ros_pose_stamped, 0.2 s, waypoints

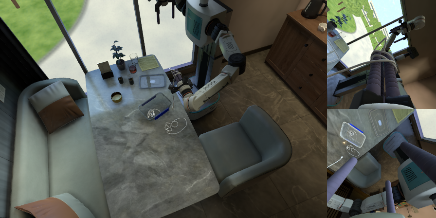R 427 38 1438, 0 0 -100, 0 -100 0, 116. L 570 417 1324, -17 -98 10, -16 13 98, 10. Camera 1035 1133 2218, -25 -49 -84, -86 51 -5
right_pose: {position: {x: 0.4268, y: 0.0378, z: 1.4376}, orientation: {x: 1.000, y: 0.000, z: -0.001, w: 0.001}}
right_gripper: {position: 0.1160}
left_pose: {position: {x: 0.5696, y: 0.4165, z: 1.3240}, orientation: {x: 0.659, y: -0.119, z: 0.002, w: 0.742}}
left_gripper: {position: 0.0104}

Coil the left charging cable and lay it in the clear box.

right_pose: {position: {x: 0.4266, y: 0.0374, z: 1.4376}, orientation: {x: 1.000, y: 0.000, z: -0.001, w: 0.000}}
left_pose: {position: {x: 0.5693, y: 0.4161, z: 1.3247}, orientation: {x: 0.659, y: -0.119, z: 0.002, w: 0.742}}
left_gripper: {position: 0.0070}
